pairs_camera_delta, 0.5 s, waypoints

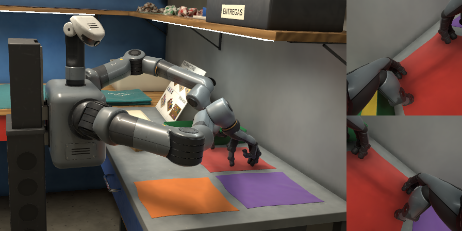R 244 164 1572, -4 97 25, 96 -3 29, 56, tips 17 10 124, 27 83 125, 6 83 125, -13 40 67. L 191 117 1745, -4 97 24, -96 3 -29, 56, tips 17 -10 124, 27 -83 125, 6 -83 125, -13 -41 67. Base. Camera 549, 5 -97 -24

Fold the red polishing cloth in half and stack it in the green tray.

R: position x=-1 y=+7 z=+2 grip=-1 thumb thumb_x=+0 thumb_y=+0 thumb_z=+0 index index_x=+0 index_y=+0 index_z=+0 middle middle_x=+0 middle_y=+0 middle_z=+0 ring ring_x=+0 ring_y=+0 ring_z=+0 | L: position x=-1 y=+7 z=+2 grip=+1 thumb thumb_x=+0 thumb_y=-1 thumb_z=+0 index index_x=+0 index_y=+0 index_z=+0 middle middle_x=+0 middle_y=+0 middle_z=+0 ring ring_x=+0 ring_y=+0 ring_z=-1 | base forward=+0 left=+0 turn_left=+0.0
